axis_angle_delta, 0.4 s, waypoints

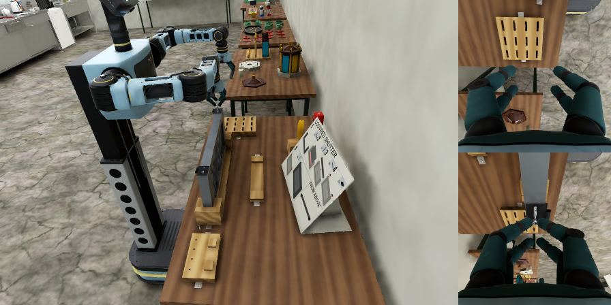R 351 212 296, 0 31 -95, -100 0 0, 6, tips 19 -10 131, 19 12 131, -19 11 131, -19 -9 131. L 365 461 329, 1 1 -100, -100 -1 -1, 57, tips 18 36 131, 19 -37 131, -19 -36 131, -19 36 131. Base. Camera 562 -1030 892, -11 80 -59, 99 9 -8

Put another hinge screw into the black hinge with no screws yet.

right position: 0.0 0.3 -0.3; rotation: 0.90 0.19 -0.39 0.1; gripper: 0.3; thumb: 0.0 0.2 -0.1; index: 0.0 -0.1 0.0; middle: 0.0 0.0 0.0; ring: 0.0 0.0 0.0
left gripper: 5.7; thumb: 0.0 0.1 0.0; index: 0.0 0.0 0.0; middle: 0.0 -0.1 0.0; ring: 0.0 0.0 0.0
base: 0.0 0.0 0.0
